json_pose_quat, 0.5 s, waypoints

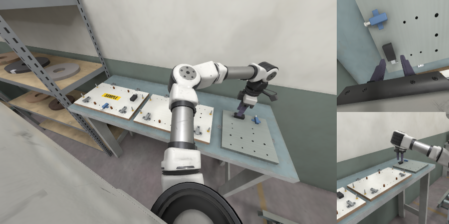R 812 -98 51, 0 0 -100, -100 -7 0, 41. Base. Head 28 46. Camera 241 38 494, 62 33 -72, 47 -88 0
{"arm": {"position": [0.812, -0.098, 0.051], "rotation": [0.002, 0.730, -0.683, -0.001], "gripper": 0.041}, "base": [0.000, 0.000, 0.000], "head": [0.492, 0.798]}

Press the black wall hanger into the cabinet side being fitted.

{"arm": {"position": [0.820, -0.110, 0.021], "rotation": [0.002, 0.756, -0.654, 0.002]}}
